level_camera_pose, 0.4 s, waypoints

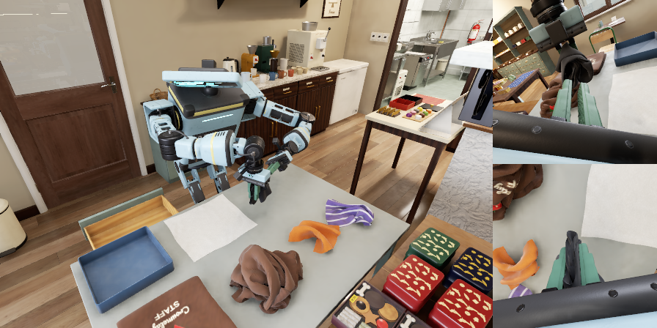R 31 644 837, 1 100 1, -87 0 49, 14. L 100 618 965, -49 5 -87, -67 61 42, 11. Base. Camera 1649, 0 51 86, 100 0 0
R508661459501600501413500549014 L525655491451505413433561542011 B500500500

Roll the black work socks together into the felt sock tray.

R508661459500600501413500549009 B496464475
